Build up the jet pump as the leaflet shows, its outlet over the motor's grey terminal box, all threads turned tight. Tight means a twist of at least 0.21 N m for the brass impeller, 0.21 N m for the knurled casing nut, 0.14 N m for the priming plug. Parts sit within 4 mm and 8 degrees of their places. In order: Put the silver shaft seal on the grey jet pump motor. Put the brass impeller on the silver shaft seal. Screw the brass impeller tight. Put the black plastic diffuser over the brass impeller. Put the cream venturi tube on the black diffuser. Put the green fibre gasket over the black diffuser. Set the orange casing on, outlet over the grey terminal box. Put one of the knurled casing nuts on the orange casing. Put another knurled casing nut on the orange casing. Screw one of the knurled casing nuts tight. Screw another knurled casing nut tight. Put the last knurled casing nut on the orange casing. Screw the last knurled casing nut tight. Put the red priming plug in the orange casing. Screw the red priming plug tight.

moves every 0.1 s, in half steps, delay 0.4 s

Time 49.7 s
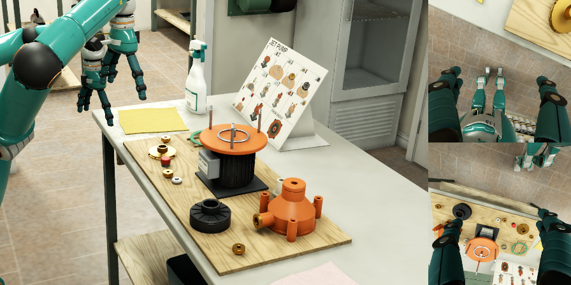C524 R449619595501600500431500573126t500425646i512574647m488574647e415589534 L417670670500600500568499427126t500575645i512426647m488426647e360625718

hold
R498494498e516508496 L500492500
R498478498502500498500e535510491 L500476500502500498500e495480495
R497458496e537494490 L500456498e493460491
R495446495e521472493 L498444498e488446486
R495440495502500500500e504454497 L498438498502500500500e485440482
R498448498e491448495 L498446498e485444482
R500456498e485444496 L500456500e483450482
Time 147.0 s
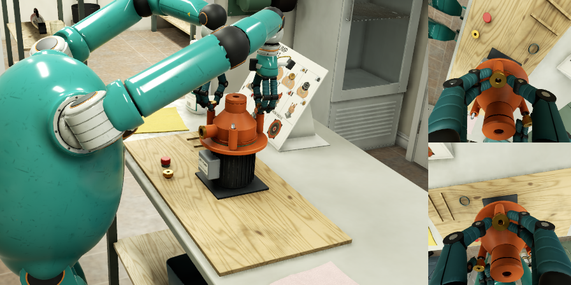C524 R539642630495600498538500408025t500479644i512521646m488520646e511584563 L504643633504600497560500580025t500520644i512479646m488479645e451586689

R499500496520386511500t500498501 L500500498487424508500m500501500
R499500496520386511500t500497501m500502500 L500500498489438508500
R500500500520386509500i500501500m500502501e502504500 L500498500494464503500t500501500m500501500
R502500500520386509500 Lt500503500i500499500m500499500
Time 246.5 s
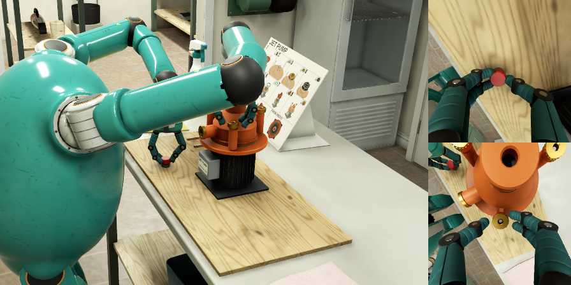C524 R518640601502598519600497503045t500469645i512529646m488533647e515587516 L472692643500600500600500499017t500517644i512482646m488483646e441614709

R572532426484498500500 L500412500500462500500
R556526441486498500500i500499500 L498392500500448500500
R535516462490500500500 L500382500500442500500
R519510481494500499500 L502378498500440500500
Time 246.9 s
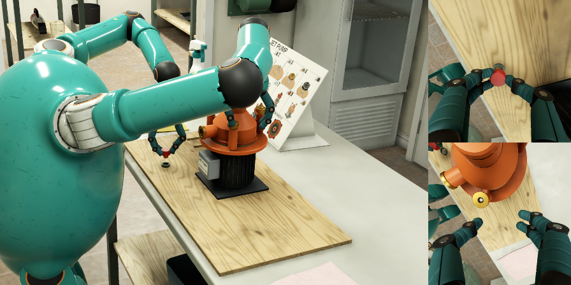C524 R529640590500600509600499504060t500462645i512540647m488537647e514588513 L472683643500600500600500505017t500517644i512482646m488483646e440609709

R509504493 L506378497500438500500e477428483
R504502497 L515382494500436500500e486430476
R500500500e498494500 L540396484500432502500e512442462
L568418471498430502500e539454448
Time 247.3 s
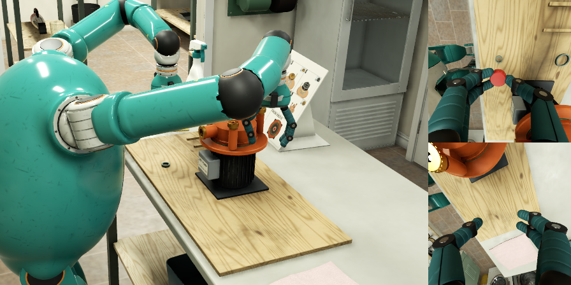C524 R539645579500600501600500505059t500461645i512538647m488537647e514591509 L472660643500600500591500542017t500517644i512482646m488483646e436597708

L594438463500432500500e555462435
L605458460500436500500
L609466457500440500500
L609468457502442498500
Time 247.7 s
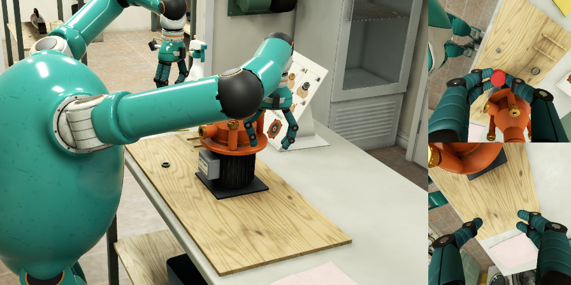C524 R540645578500600500600500505059t500461645i512538647m488537647e515592509 L478636640500600500560500580017t500517644i512482646m488483646e434583703

L607470457502442498500
L603472460502442498500
L586484469502450498500
L565496476499460496500
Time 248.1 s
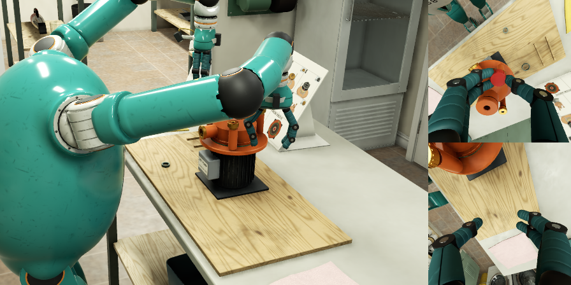C524 R540645578500600500600500505059t500461645i512538647m488537647e514591509 L501627631499600499517501599017t500517644i512482646m488483646e447576687

L535508489499474496500
L512512496500486498500
L500510502
hold
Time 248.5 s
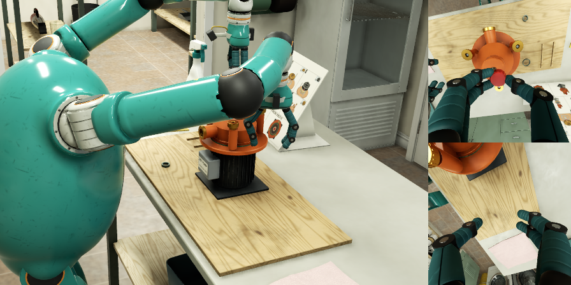C524 R540645578500600500600500505059t500461645i512538647m488537647e514591509 L520622623499600500477500597017t500517644i512482646m488483646e459576667

hold
hold
hold
hold
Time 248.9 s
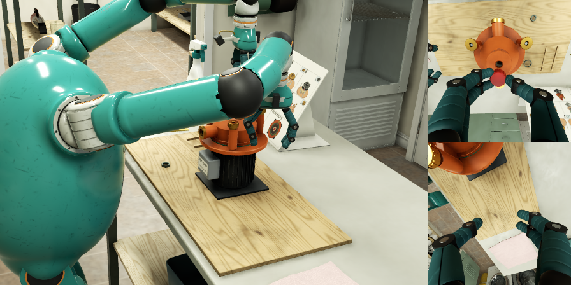C524 R540645578500600500600500505059t500461645i512538647m488537647e514591509 L523624623500600500468500595017t500517644i512482646m488483646e461577663

L500502502
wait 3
L489506496
L478512491
L483516493500498500500t500471485i500527487
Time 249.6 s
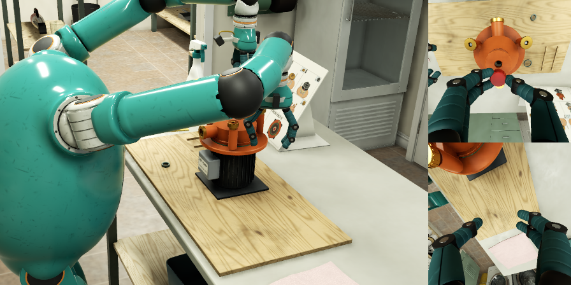C524 R540645578500600500600500505059t500461645i512538647m488537647e514591509 L523625623500600500468500595017t500517644i512482646m488483646e461577664

L491516497
L498518500
L500516500
L500510500
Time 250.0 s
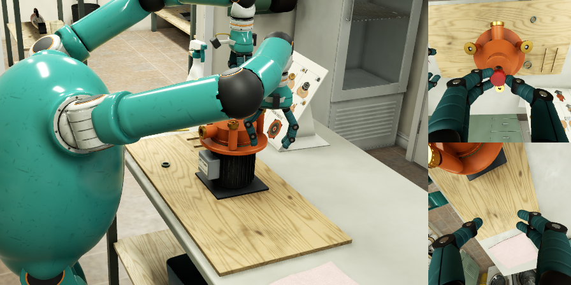C524 R540645578500600500600500505059t500461645i512538647m488537647e514591509 L520626622500600500468500595017t500517644i512482646m488483646e460577665

hold
hold
L502504502502526502500
L502502502502554500500
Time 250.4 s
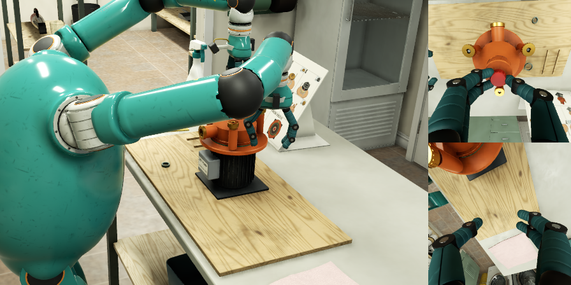C524 R540645578500600500600500505059t500461645i512538647m488537647e514591509 L520629621500600499467501594017t500517644i512482646m488483646e460578667

L502502502500584500500
L502502500500604500500
L502502500502614500500
L502502500502616500500
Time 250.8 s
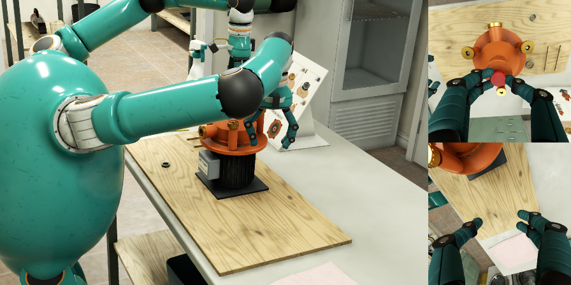C524 R540645578500600500600500505059t500461645i512538647m488537647e514591509 L520629621500600500479500598017t500517644i512482646m488483646e460578667

L502502498502618500500
L500502498502618500500
L500502498502616500500
L500502498500616500500
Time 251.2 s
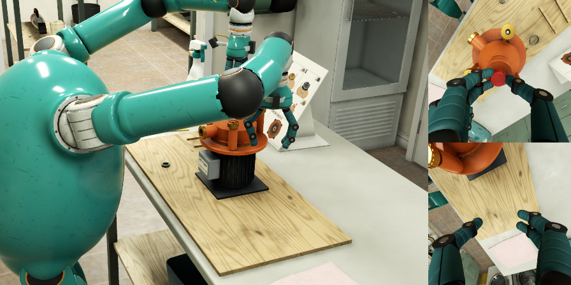C524 R540645578500600500600500505059t500461645i512538647m488537647e514591509 L520629621500600499552501585017t500517644i512482646m488483646e462581668

L498502498500616500500
L498502498500616500500
L498502498502616500500
L496502499500616500500
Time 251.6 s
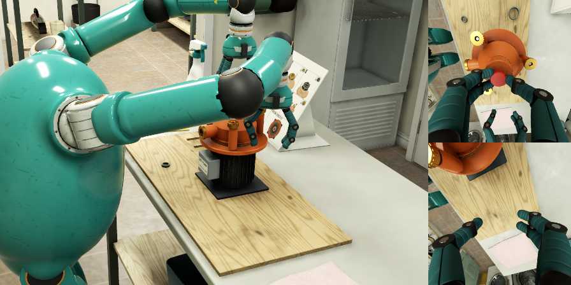C524 R540645578500600500600500505059t500461645i512538647m488537647e514591509 L521629621500600500599500516017t500517644i512483646m488484646e464585668

L496502501500616500500e499500504
L496502501500616500500e494490503
L496502501500616500500
L496502503500616500500
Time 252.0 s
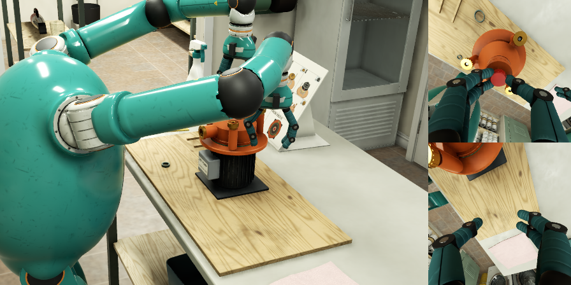C524 R540645578500600500600500505059t500461645i512538647m488537647e514591509 L520629620500600500576500435017t500517645i512483646m488484646e465588668

L496502503500616500500e497496505
L496502503500616500500
L497502505500616502500
L497502505500616502500e501504504
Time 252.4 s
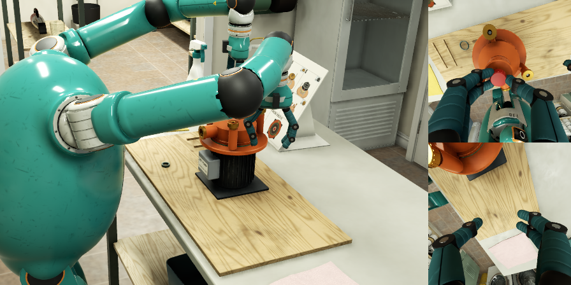C524 R540645578500600500600500505059t500461645i512538647m488537647e514591509 L520629620500600500501500400017t500517645i512483646m488484646e465588668

L499502504500616500500e495492505
L499502504500616500500
L499502504500616502500
L501502504500612502500
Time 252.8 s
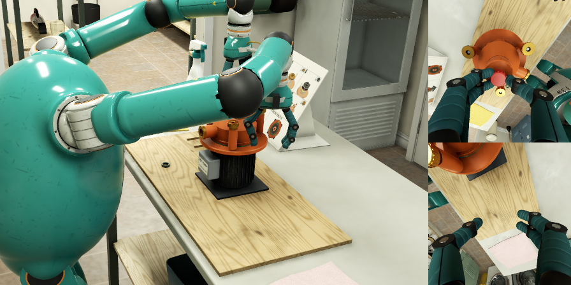C524 R540645578500600500600500505059t500461645i512538647m488537647e514591509 L519629621500600500425500434017t500517645i512483646m488484646e465589669

L501502504500592500500
L501502504500566500500
L501502504500536502500
hold
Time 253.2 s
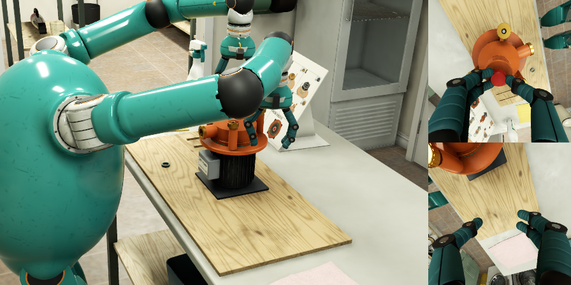C524 R540645578500600500600500505059t500461645i512538647m488537647e514591509 L520629621500600500401500513017t500517645i512483646m488484646e465589669

hold
hold
L498502502502500500500t500484494i500514495m500513496
Lt500501500i500501500m500501500
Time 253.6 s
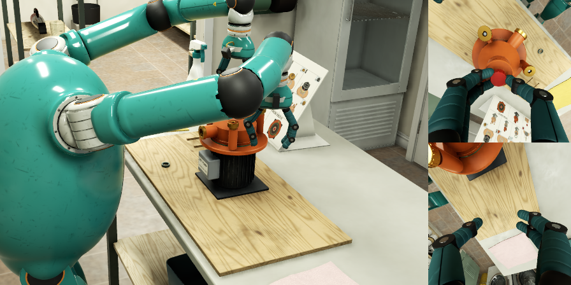C524 R540645578500600500600500505059t500461645i512538647m488537647e514591509 L520629621500600500415500552017t500517645i512483646m488484646e466591669

L500502502500500500500t500502500i500499500m500499500
L500502502500498500500t500503500i500498500m500498500
L498502500500476500500t500503500i500497500m500497500
L498502498500448500500t500506500i500494500m500493500
L500500498500418500500i500494500m500493500e495484497
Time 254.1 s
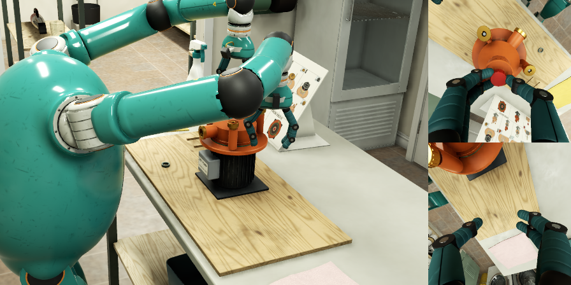C524 R540645578500600500600500505059t500461645i512538647m488537647e514591509 L520629621500600500415500553019t500518645i512482646m488483647e466591669

L500500498500396500500i500496500
L500498498500386500500i500499500m500498500
L502500498500384500500
L502500498500384498500
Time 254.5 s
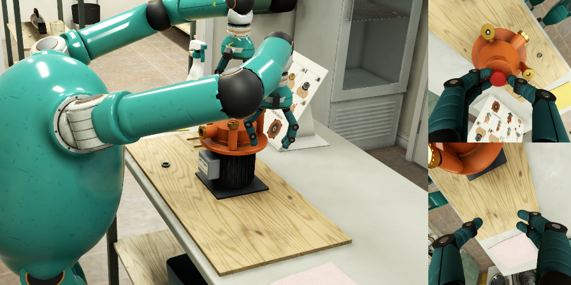C524 R540645578500600500600500505059t500461645i512538647m488537647e514591509 L519630621500600500407500537027t500522645i512478647m488479647e466591670

L502500498500386498500
L500500498498386500500
L502500498498384500500
L502500500500384500500e491478495
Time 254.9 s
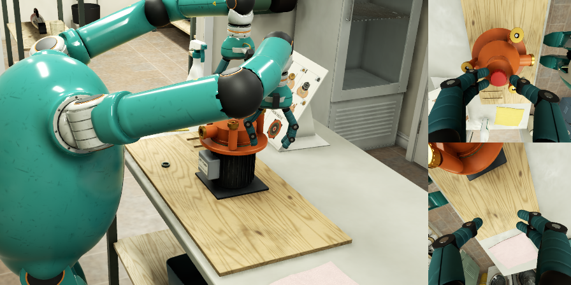C524 R540645578500600500600500505059t500461645i512538647m488537647e514591509 L520630621500600501409500458035t500526645i512474647m488474647e465588669

L502500502500386500500
L502498502500386498500
L502498502500384498500
L502500500500384500500
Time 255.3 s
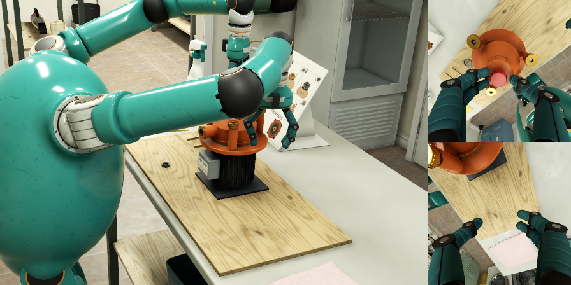C524 R540645578500600500600500505059t500461645i512538647m488537647e514591509 L520630620500600500472500404035t500526645i512474647m488474647e464585668

L502500500500384500500
L502500502500384500500
L500500502498384500500e491478491
L498500502498386500500
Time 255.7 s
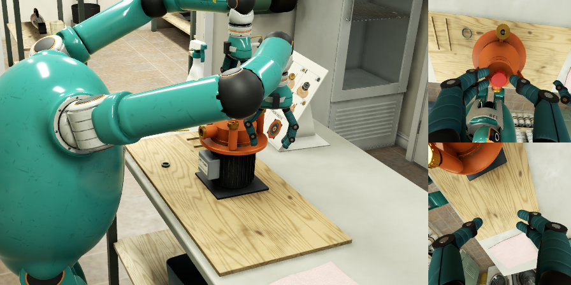C524 R540645578500600500600500505059t500461645i512538647m488537647e514591509 L520629621501600500554500416035t500526645i512474647m488474647e462581667

L498498502500386500500
L500502502500384500500
L500500502500388500500
L500500500500410500500
